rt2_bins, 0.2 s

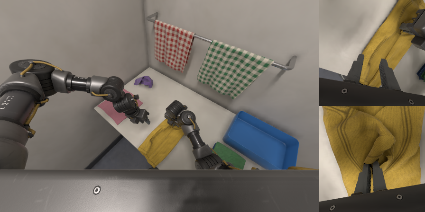R 466 -92 31, 7 -6 -100, -64 -77 0, 7. L 425 81 146, 3 -35 -94, -31 -89 32, 32. Base. Head 0 56. Camera 121 0 758, 56 0 -83, 0 -100 0

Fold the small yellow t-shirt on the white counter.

0 128 128 128 128 128 128 249 128 128 128 128 128 128 181 128 128 128 128 128
